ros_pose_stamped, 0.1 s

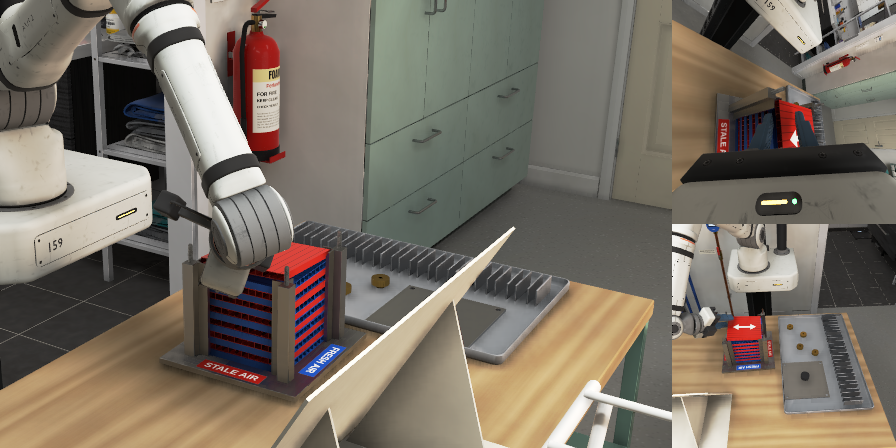R 495 -87 154, -60 62 -50, -3 61 79, 31. Base. Camera 1181 -1059 643, -45 82 -35, 87 49 3
pose: {position: {x: 0.4955, y: -0.0866, z: 0.1536}, orientation: {x: 0.151, y: -0.854, z: -0.413, w: 0.279}}
gripper: {position: 0.0313}
base: {forward: 0.0000, left: 0.0000, turn_left: 0.000}

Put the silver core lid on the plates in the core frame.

pose: {position: {x: 0.4957, y: -0.0930, z: 0.1535}, orientation: {x: 0.151, y: -0.854, z: -0.412, w: 0.278}}
base: {forward: -0.0001, left: 0.0000, turn_left: 0.000}
